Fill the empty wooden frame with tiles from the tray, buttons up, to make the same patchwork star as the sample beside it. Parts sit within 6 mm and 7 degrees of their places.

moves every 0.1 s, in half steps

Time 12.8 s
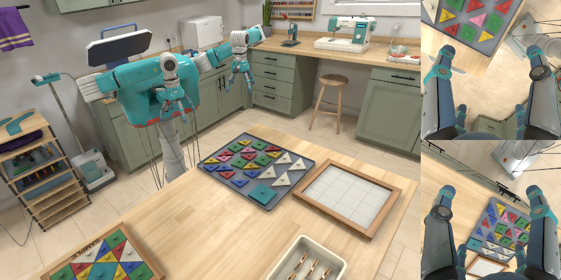C534 R456614472499600500588501547126t500427623i572500623m500572623r428500623e386573459 L527611525500600501412500452126t500573623i573500623m500427623r427500623e553571590

R498498502 L498498502
B500500497
B501500489
B503500476
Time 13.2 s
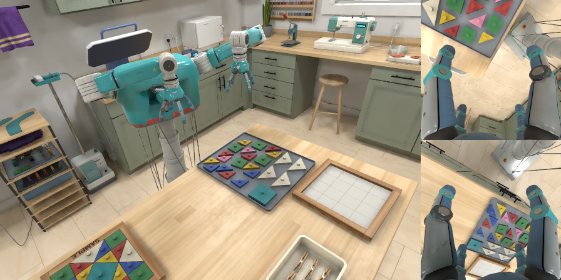C534 R455614471499600500589501545126t500427623i572500623m500572623r428500623e385573459 L527611523500600501411500454126t500573623i573500623m500427623r427500623e554571589

R498496500 L498496500 B504499463
B505498454
L499498496 B506497446
B508495439
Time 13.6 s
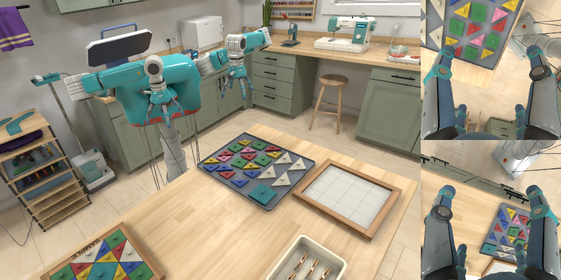C534 R441614465499600500595501531126t500427623i572500623m500572623r428500623e373573462 L521611504500600501405500468126t500573623i573500623m500427623r427500623e557571568

R498498500 B508493435
B509491435
B509489435
R500498500 B510486437
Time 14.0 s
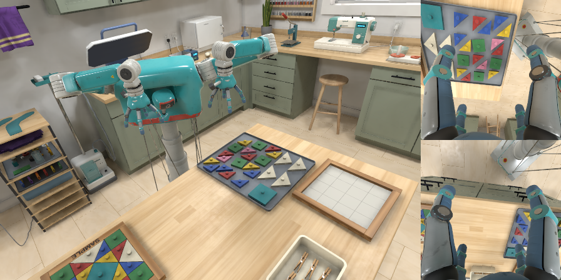C534 R420614459499600501600501508126t500427623i572500623m500572623r428500623e353573472 L507611479500600501400500491126t500573623i573500623m500427623r427500623e557571532

L500498500 B510483437
B511481442
L498498500 B510479450
B509477460
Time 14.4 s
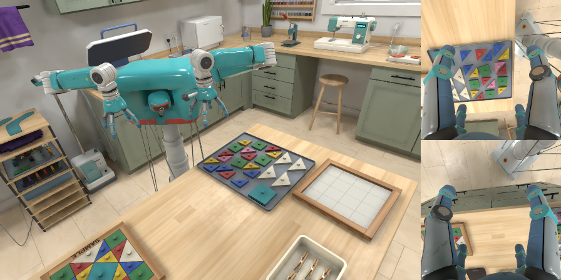C534 R398614456499600501599501485126t500427623i572500623m500572623r428500623e336573485 L487611456500600501401500514126t500573623i573500623m500427623r427500623e548571496

B508475469
B506473478
L500498500 B504471488
R505496503 B502470493
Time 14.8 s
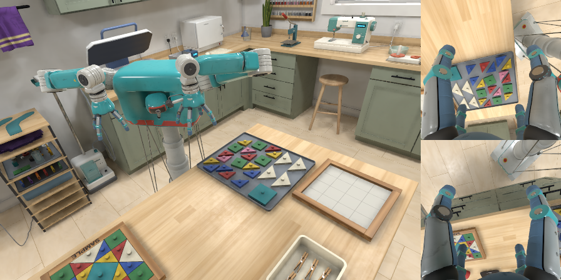C534 R389614455500600501597501475126t500427623i572500623m500572623r428500623e328573492 L477611446500600501403500524126t500573623i573500623m500427623r427500623e541571478

B501469500
hold
L500498502
hold
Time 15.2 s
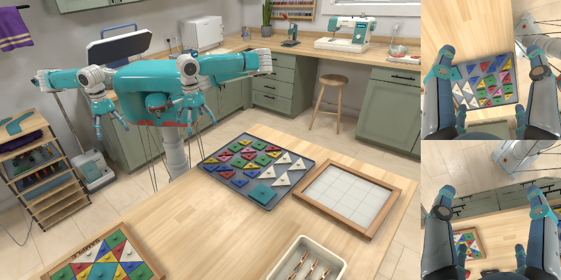C534 R390614455499600501597501476126t500427623i572500623m500572623r428500623e328573492 L478611446500600501403500523126t500573623i573500623m500427623r427500623e541571478

hold
hold
hold
hold
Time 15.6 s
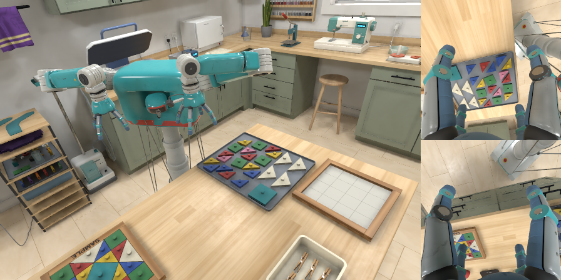C534 R390614455499600501597501476126t500427623i572500623m500572623r428500623e329573491 L478611447500600501403500523126t500573623i573500623m500427623r427500623e541571478

hold
hold
B500500500
B501500496
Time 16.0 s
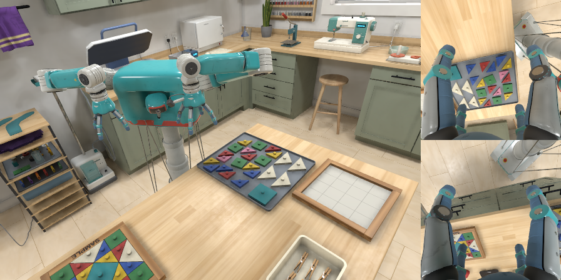C534 R390614454499600501597501477126t500427623i572500623m500572623r428500623e329573491 L478611447500600501403500522126t500573623i573500623m500427623r427500623e541571478

B502500485
B504500473
B507499466
R498498500 L498498498 B511497458
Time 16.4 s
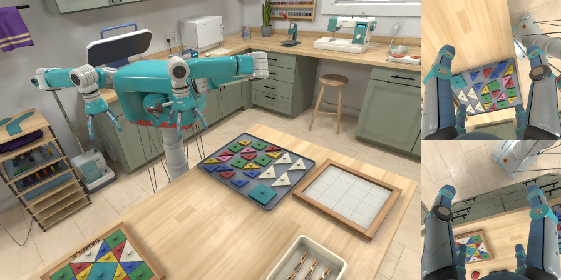C534 R381614456499600501594501467126t500427623i572500623m500572623r428500623e324573495 L468611439500600501405500532126t500573623i573500623m500427623r427500623e535571466

B513496449
B515495444
B517493442
B518491445
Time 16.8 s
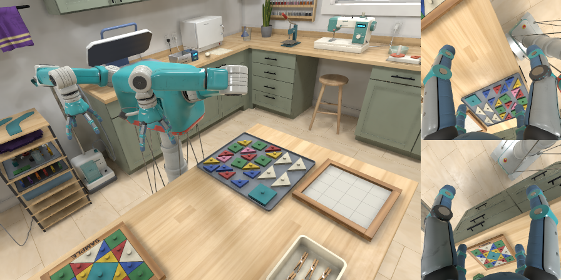C534 R359614459500600501585501447126t500427623i572500623m500572623r428500623e313573510 L440611423500600501414500552126t500573623i573500623m500427623r427500623e513571437

B517488445
R498498500 L498498500 B517486444
B517484447
B516481451
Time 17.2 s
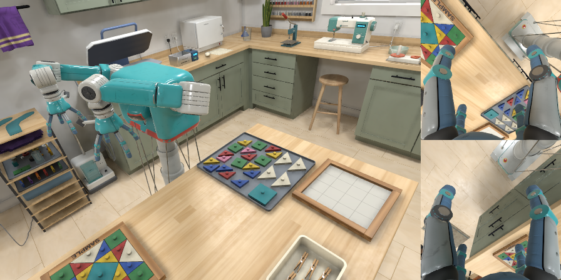C534 R337614466500600501571501429126t500427623i572500623m500572623r428500623e304573526 L408611413500600501429500570126t500573623i573500623m500427623r427500623e482571409

B515479455
B513477463
L502498502 B511475471
B510473480
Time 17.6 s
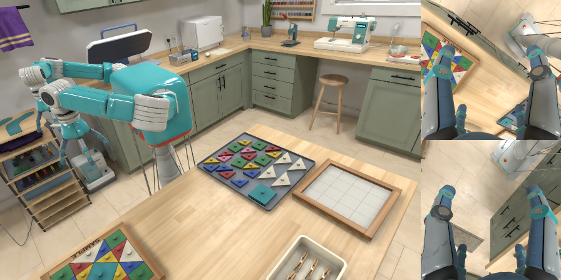C534 R323614475500600501557501418126t500427623i572500623m500572623r428500623e301573541 L384611410501600501442500581126t500573623i573500623m500427623r427500623e454571393

B508471490
B506470501
B504469504
hold
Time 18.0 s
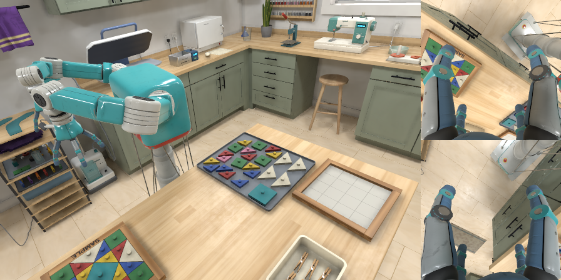C534 R321614474500600501557501418126t500427623i572500623m500572623r428500623e300573543 L381611409501600501442500582126t500573623i573500623m500427623r427500623e449571390

L505496503
hold
hold
hold
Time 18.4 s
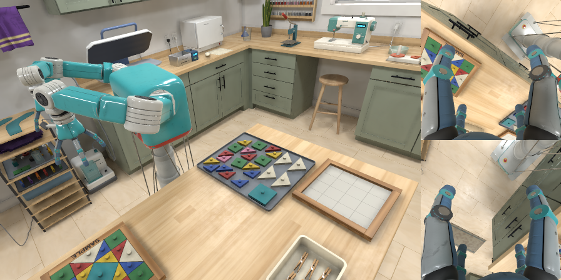C534 R321614475500600501556501417126t500427623i572500623m500572623r428500623e300573543 L381611410501600501443500582126t500573623i573500623m500427623r427500623e450571391

hold
hold
hold
hold
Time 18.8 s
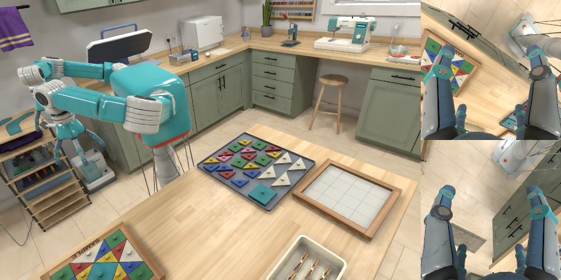C534 R321614475500600501556501417126t500427623i572500623m500572623r428500623e300573543 L381611410500600500443500582126t500573623i573500623m500427623r427500623e449571390

R500498500 L500498500 B500500500
B496500501
B492499508
B484499511
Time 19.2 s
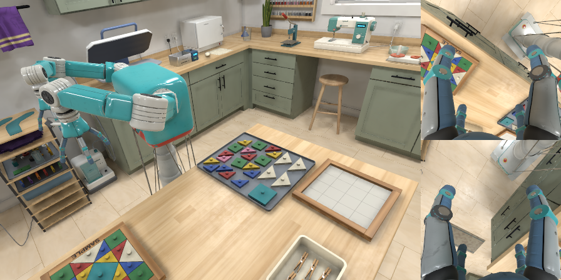C534 R325614476500600501557501418126t500427623i572500623m500572623r428500623e303573544 L386611412501600501442500581126t500573623i573500623m500427623r427500623e453571393

B473501502
B464501500
B456502504
B448502507
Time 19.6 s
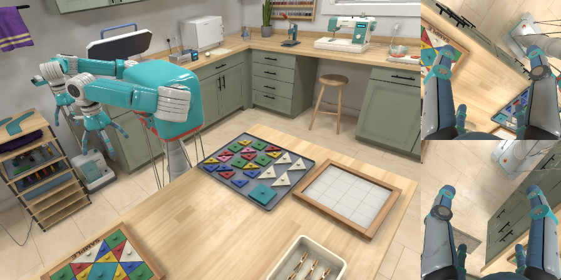C534 R340614486500600501559501419126t500427623i572500623m500572623r428500623e315573551 L402611422501600501441500580126t500573623i573500623m500427623r427500623e468571403

B442501512
B438501515
B434502516
B432502518
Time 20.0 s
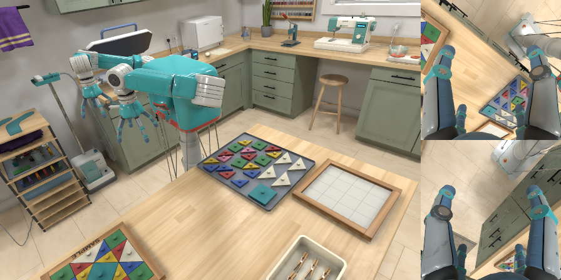C534 R364614500500600501561501421126t500427623i572500623m500572623r428500623e336573565 L428611439501600501438500579126t500573623i573500623m500427623r427500623e494571421

B432501521
B434502522
B437502520
L500498500 B441502523
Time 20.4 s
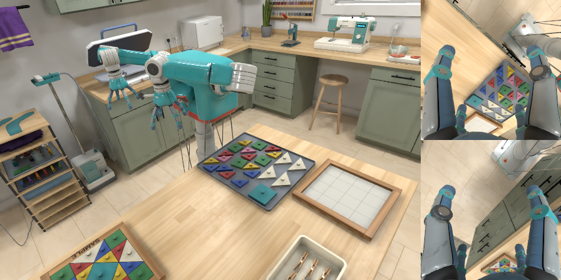C534 R388614516500600501564501423126t500427623i572500623m500572623r428500623e358573580 L454611456500600501436500577126t500573623i573500623m500427623r427500623e520571441

B446502523
R502498500 B452502523
B460501524
B468501524
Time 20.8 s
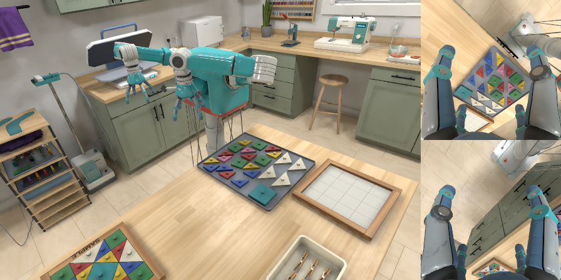C534 R405614527500600501565501424126t500427623i572500623m500572623r428500623e374573591 L472611469500600500434500575126t500573623i573500623m500427623r427500623e540571456

B477501522
B487502520
hold
R498498498 L496500499
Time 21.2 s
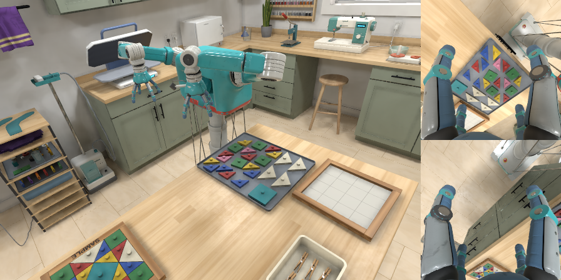C534 R410614527500600501568501426126t500427623i572500623m500572623r428500623e379573592 L479611472500600501432500573126t500573623i573500623m500427623r427500623e549571462

hold
L503496504
hold
hold
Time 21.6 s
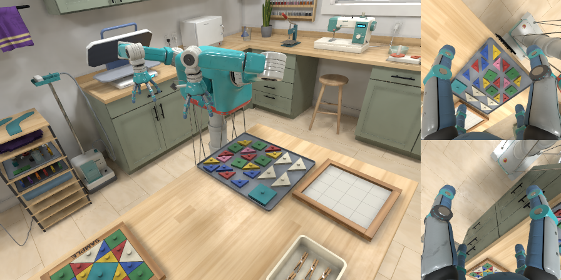C534 R410614527500600501568501427126t500427623i572500623m500572623r428500623e379573591 L480611472500600500431500573126t500573623i573500623m500427623r427500623e549571463

hold
hold
hold
hold
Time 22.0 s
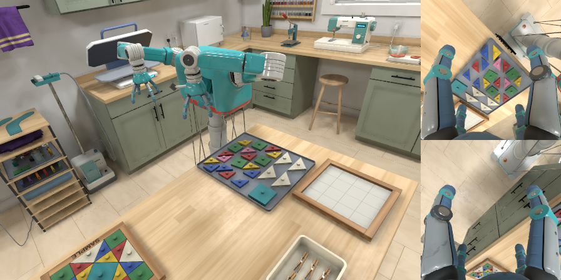C534 R410614527500600501568501427126t500427623i572500623m500572623r428500623e379573591 L479611472500600501431500573126t500573623i573500623m500427623r427500623e549571463

L526500488500496500500 B500500500
L552502471500490500500
L574508459500488500500
L586514456500486500500
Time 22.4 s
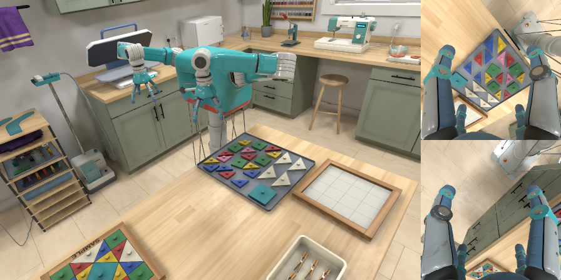C534 R410614527500600501568501427126t500427623i572500623m500572623r428500623e379573591 L491613464500600501426500567126t500573623i573500623m500427623r427500623e559572465

L592524453498486500500
L594530452498486500500
L596534454500486500500
L594538456500486500500
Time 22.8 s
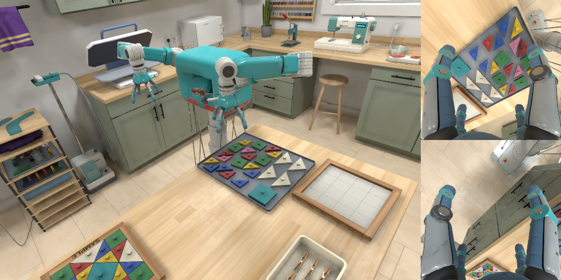C534 R410614527500600501568501427126t500427623i572500623m500572623r428500623e379573591 L512620454500600501419499559126t500573623i573500623m500427623r427500623e578575474

L595542460500486498500
L595544462500486498500
L596546466498484500500
L596546468498484500500e543504550
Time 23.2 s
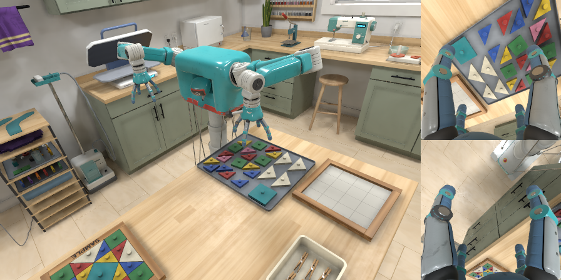C534 R410614527500600501568501427126t500427623i572500623m500572623r428500623e379573591 L533631446500600500413500549126t500573623i573500623m500427623r427500623e590576486

L597546472500486500500e533504543
L595548474500486500500e529502540
L597550476500486500500e522500535
L596550478498486500500e517500530
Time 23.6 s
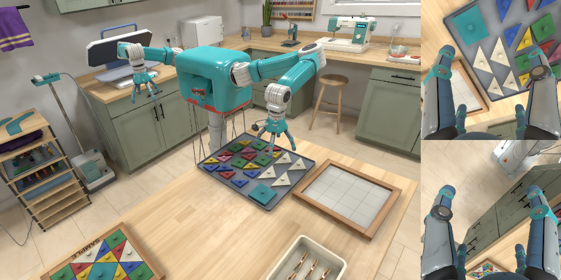C534 R410614527500600501568501427126t500427623i572500623m500572623r428500623e379573591 L554642440499600500408499539126t500573623i573500623m500427623r427500623e597576495

L596552482498486498500e514500526
L599552484500486498500e509500517
L599550484500486500500e506502511
L599548486500484500500e505504507
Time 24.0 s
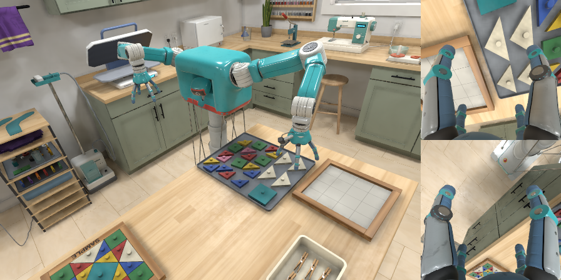C534 R410614527500600501568501427126t500427623i572500623m500572623r428500623e379573591 L575654436499600500404499528126t500573623i573500623m500427623r427500623e599576499

L599546488500484500500
L600546490498486500500
L602542491498486498500
L602538491500486498500
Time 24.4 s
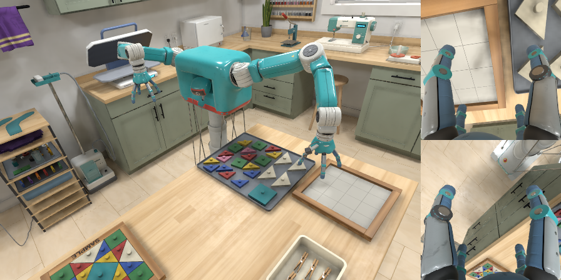C534 R410614527500600501568501427126t500427623i572500623m500572623r428500623e379573591 L598664433499600500401499517126t500573623i573500623m500427623r427500623e599578499

L598534492500486500500e494520477
L588530492500486500500
L568528495500488500500
L546524497500490498500e480506465
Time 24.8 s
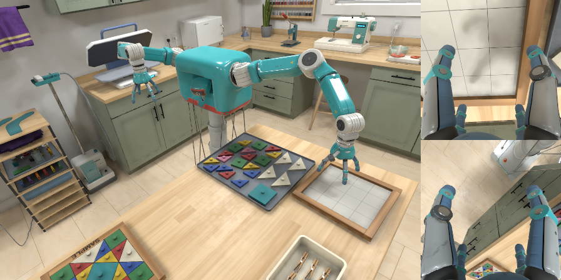C534 R410614527500600501568501427126t500427623i572500623m500572623r428500623e379573591 L615672432499600500400499507126t500573623i573500623m500427623r427500623e597582492

L524514498
hold
hold
hold
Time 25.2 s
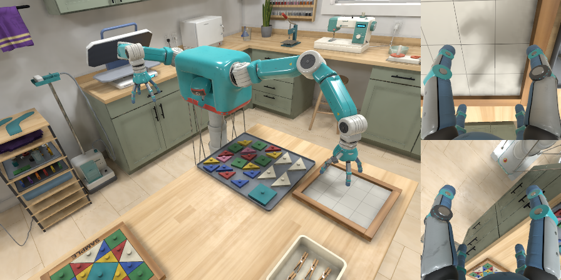C534 R410614527500600501568501427126t500427623i572500623m500572623r428500623e379573591 L616673431499600499400499506126t500573623i573500623m500427623r427500623e595582489

hold
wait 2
L500496502
hold
hold
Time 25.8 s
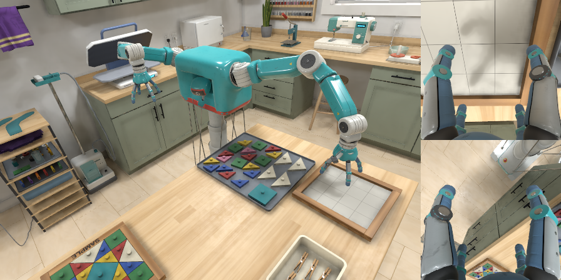C534 R410614527500600501568501427126t500427623i572500623m500572623r428500623e379573591 L616673432500600500400500506126t500573623i573500623m500427623r427500623e595582490

hold
L498514502500496502500
L497530505501494504500e482504475
L498534502e476504467
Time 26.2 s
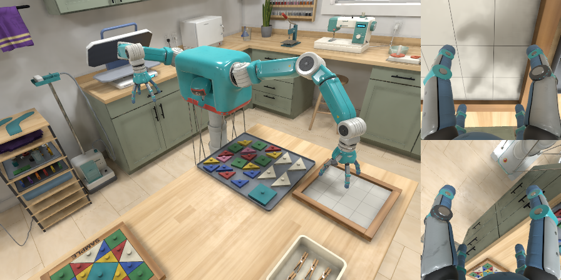C534 R410614527500600501568501427126t500427623i572500623m500572623r428500623e379573591 L616677432498600500400498503126t500573623i573500623m500427623r427500623e594582487

L500530502
L500518502
L503510506
L500502514
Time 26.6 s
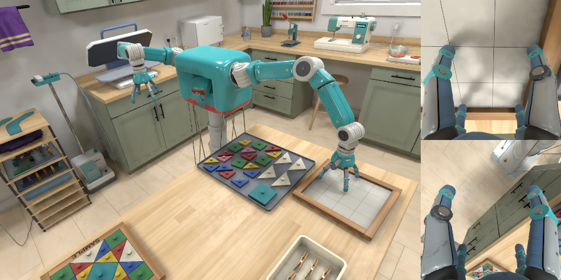C534 R410614527500600501568501427126t500427623i572500623m500572623r428500623e379573591 L616682433498600500400498503126t500573623i573500623m500427623r427500623e590583482

L498498525
L500498524e511488518
L500498522e504490510
L498500527r496500498e506490511
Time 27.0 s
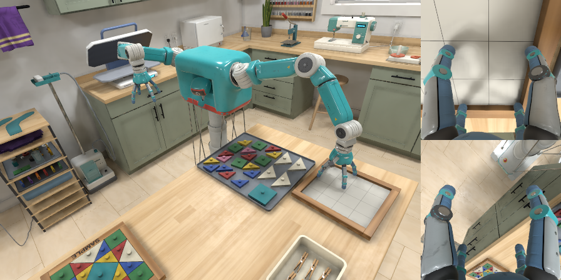C534 R410614527500600501568501427126t500427623i572500623m500572623r428500623e379573591 L616681436498600499400498503126t500571624i573500623m500429624r431500624e592581486

L499498529t500503499e508490515
L501498528m500498499r494500498e506490513
L502498522t500504498m500497499r494500498e503494506
L502494512t500504498m500496498r494500498e500496500
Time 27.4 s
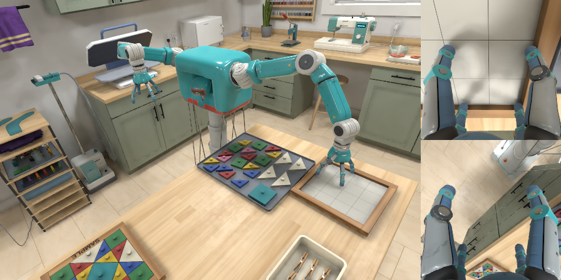C534 R410614527500600501568501427126t500427623i572500623m500572623r428500623e379573591 L616681440498600499400498503126t500570624i573500623m500430624r430500624e593579488

L501486504t500505498m500495498e498494502
L502462498m500495498r494500497
L500440498t500497499i496500500m500502499r501500498
L483440505t500487500i488500500m500513500r513500500
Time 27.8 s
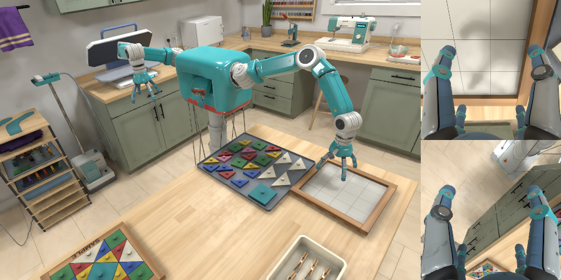C534 R410614527500600501568501427126t500427623i572500623m500572623r428500623e379573591 L615672439498600499400498503126t500572623i570500623m500428623r428500622e594576492

L462446516t500486501i488500500r514500501
L441442526t500488500i489500499m500512500r513500500
L430436532500500498500t500492500i489500499m500512500r512500500
L438450528t500494500i489500500m500512500r512500500
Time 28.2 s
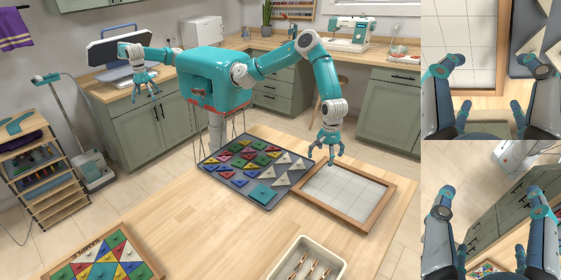C534 R410614527500600501568501427126t500427623i572500623m500572623r428500623e379573591 L602660445500600499400500504098t500557623i555500623m500445623r444500623e595566503

L453472520t500496500i488500500m500512500r513500500
L475488510t500496500i487500500m500512500r513500500
Lt500494500i488500500m500512500r512500500
Lt500492500i488500500m500512500r512500500
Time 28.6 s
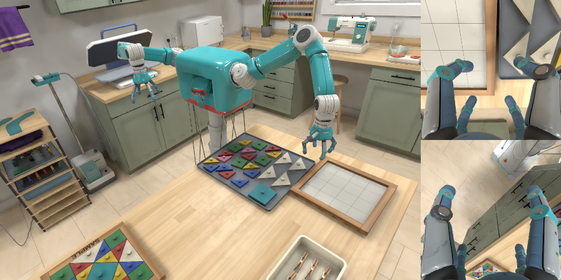C534 R410614527500600501568501427126t500427623i572500623m500572623r428500623e379573591 L598658447500600500400500503079t500551623i541500623m500458623r459500623e595562506

Lt500491500i488500500m500512500r512500500
Lt500491500i488500500m500512500r512500500
Lt500489500i488500500m500512500r512500500
Lt500488500i490500500m500511500r510500500
